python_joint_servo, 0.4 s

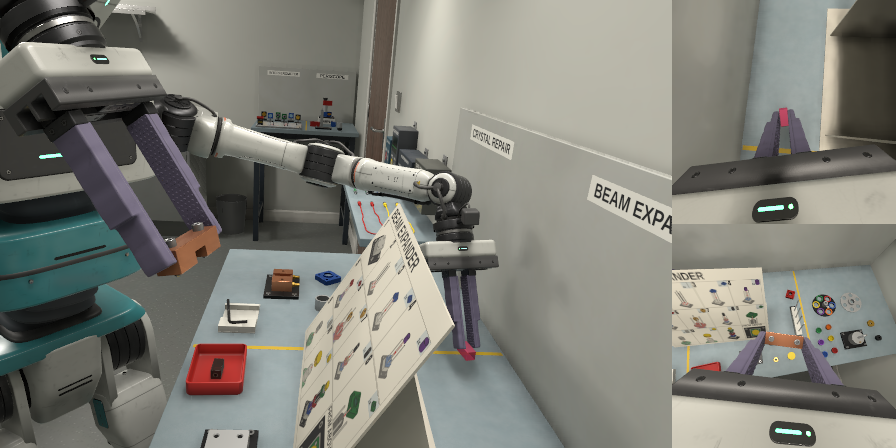R joints 102 37 -68 96 -98 91 37, 565 -123 345, 52 22 -83, 39 -92 0, 67. L joints 66 51 -59 62 -92 68 -35, 646 371 64, 39 -31 -87, -63 -78 0, 15. Torso joints 391. Base. Camera 897 -367 497, -56 77 -31, 80 60 6
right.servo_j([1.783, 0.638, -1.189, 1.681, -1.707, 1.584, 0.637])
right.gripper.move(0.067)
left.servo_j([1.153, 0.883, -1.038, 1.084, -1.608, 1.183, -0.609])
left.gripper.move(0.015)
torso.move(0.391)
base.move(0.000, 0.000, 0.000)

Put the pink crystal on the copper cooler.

right.servo_j([1.784, 0.639, -1.188, 1.684, -1.707, 1.584, 0.638])
right.gripper.move(0.057)
left.servo_j([1.214, 0.914, -1.022, 1.127, -1.639, 1.203, -0.340])
left.gripper.move(0.009)
